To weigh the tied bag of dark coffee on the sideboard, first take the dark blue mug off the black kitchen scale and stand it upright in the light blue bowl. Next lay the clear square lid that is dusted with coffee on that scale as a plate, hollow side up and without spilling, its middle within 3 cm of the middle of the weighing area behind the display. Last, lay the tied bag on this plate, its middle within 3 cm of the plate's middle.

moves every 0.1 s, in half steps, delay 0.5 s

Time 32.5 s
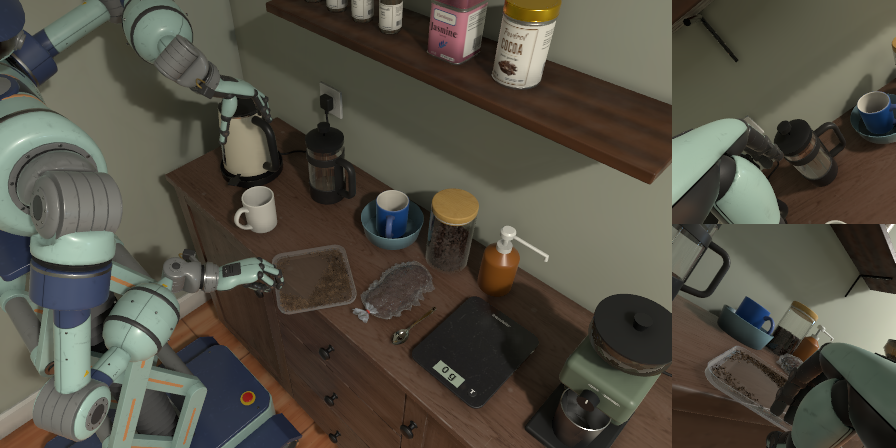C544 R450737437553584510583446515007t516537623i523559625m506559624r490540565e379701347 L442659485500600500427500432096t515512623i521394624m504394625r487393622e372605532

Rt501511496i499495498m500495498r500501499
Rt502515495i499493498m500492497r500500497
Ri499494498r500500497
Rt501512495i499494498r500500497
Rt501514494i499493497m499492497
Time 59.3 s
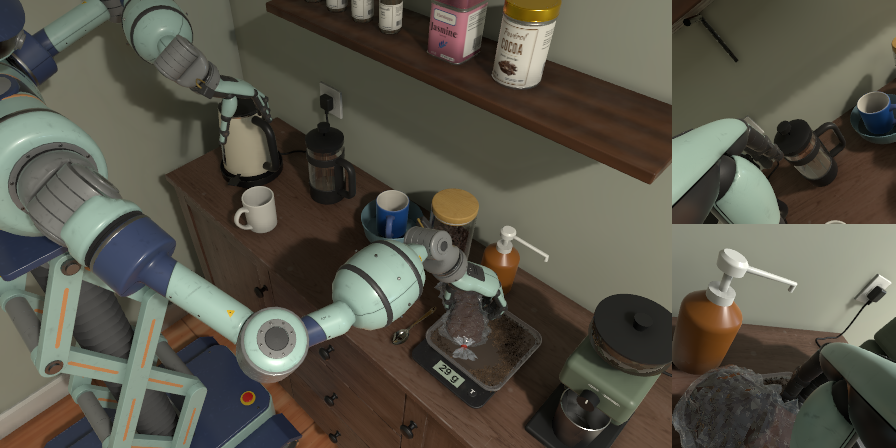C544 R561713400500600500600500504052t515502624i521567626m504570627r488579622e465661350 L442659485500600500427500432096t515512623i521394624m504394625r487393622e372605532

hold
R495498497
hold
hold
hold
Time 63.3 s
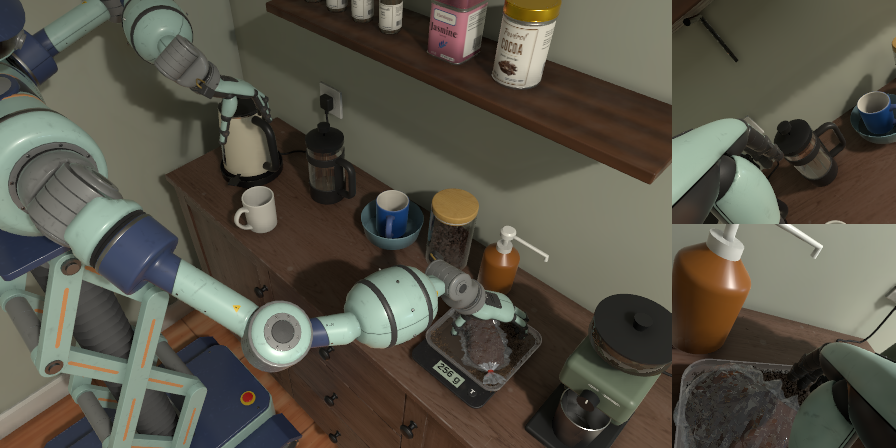C544 R564727399500600501599500510096t515483620i521610621m504611623r487611619e465666355 L442659485500600500427500432096t515512623i521394624m504394625r487393622e372605532

R483422494
R466418494500500500500
R445426487e496466465
R427440481
R425454480
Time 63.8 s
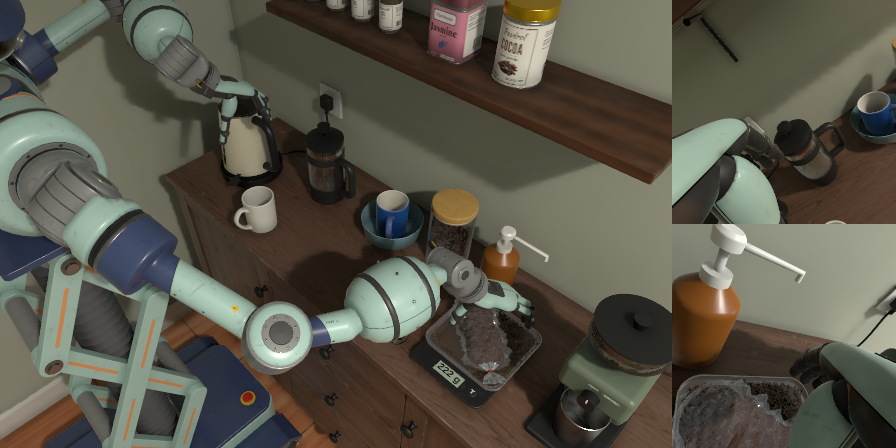C544 R564715398500600501599500510096t515478618i521616618m504617619r487617615e466661352 L442659485500600500427500432096t515512623i521394624m504394625r487393622e372605532

R434462481
R449474483
R465482484499502502500
R481490486
hold
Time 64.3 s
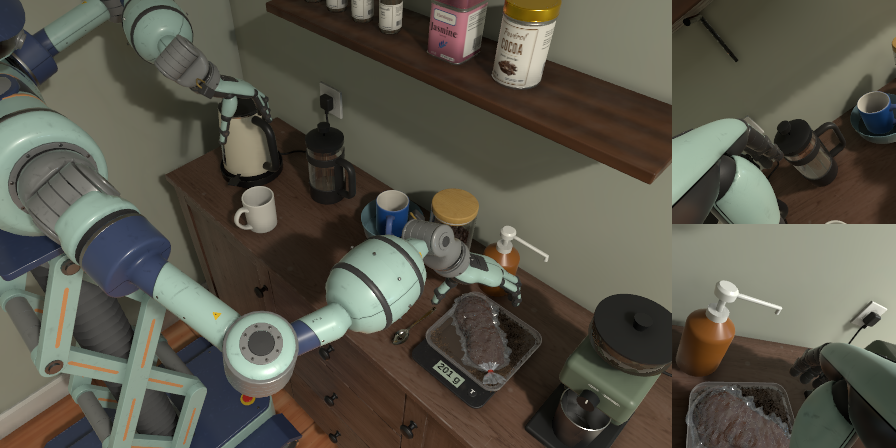C544 R549697397501600500599499511096t515477618i521616618m504617619r487618615e462647335 L442659485500600500427500432096t515512623i521394624m504394625r487393622e372605532

R495500490
hold
hold
hold
hold
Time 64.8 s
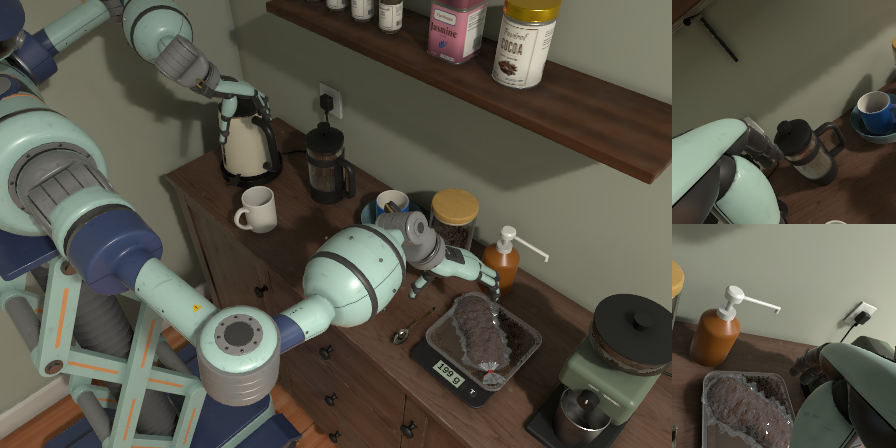C544 R542692396500600500599500510096t515477618i521616618m504617619r487618615e460636329 L442659485500600500427500432096t515512623i521394624m504394625r487393622e372605532

hold
hold
hold
hold
hold
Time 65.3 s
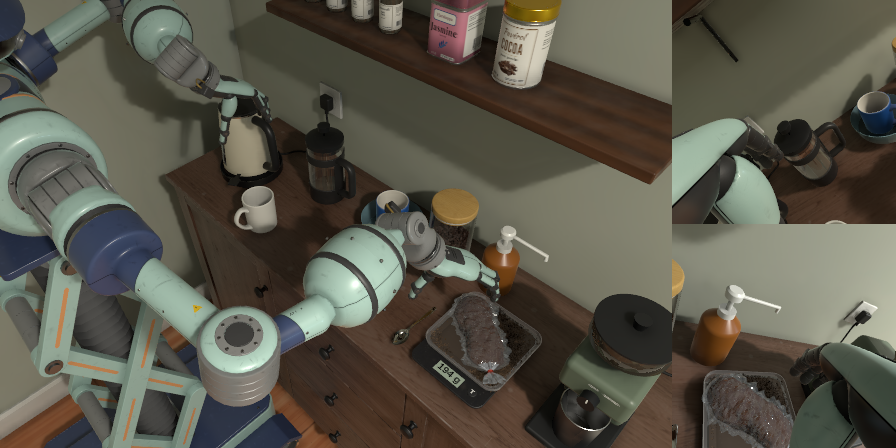C544 R542693396500600500599500510096t515477618i521616618m504617619r487618615e460636329 L442659485500600500427500432096t515512623i521394624m504394625r487393622e372605532

hold
hold
hold
hold
hold
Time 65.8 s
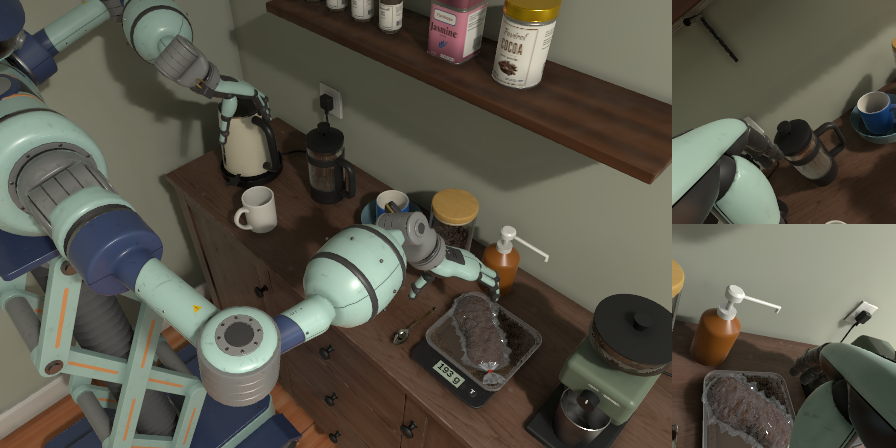C544 R542693396500600500599500510096t515477618i521616618m504617619r487618615e460636329 L442659485500600500427500432096t515512623i521394624m504394625r487393622e372605532

hold
hold
hold
hold
hold
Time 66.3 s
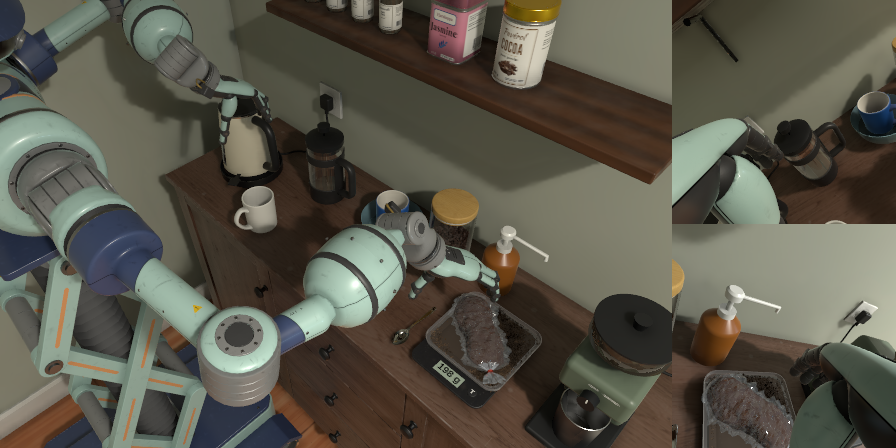C544 R542693396500600500599500510096t515477618i521616618m504617619r487618615e460636329 L442659485500600500427500432096t515512623i521394624m504394625r487393622e372605532

hold
hold
hold
hold
hold
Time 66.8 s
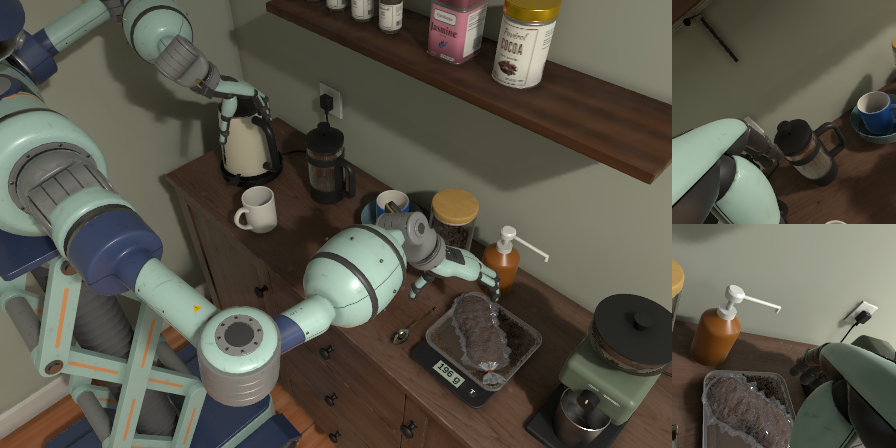C544 R542693396500600500599500510096t515477618i521616618m504617619r487618615e460636329 L442659485500600500427500432096t515512623i521394624m504394625r487393622e372605532

done
